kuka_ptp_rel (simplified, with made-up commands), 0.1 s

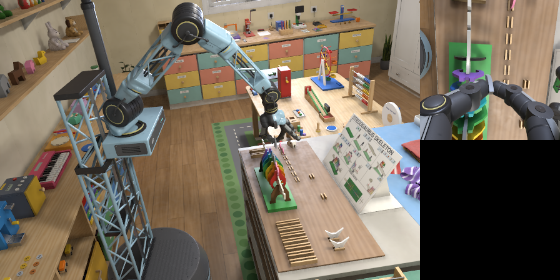R joints 18 43 28 107 -12 28 4, 722 97 229, 9 22 -97, 98 14 12, 0, tips 0 -12 175, 30 99 174, 0 10 177, -30 103 173. Torso joints 618. Camera 612 -1371 1071, -12 87 -48, 99 7 -12

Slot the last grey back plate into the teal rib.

PTP_REL {A1 2.38, A2 -1.48, A3 0.96, A4 1.05, A5 0.60, A6 0.85, A7 -1.65}
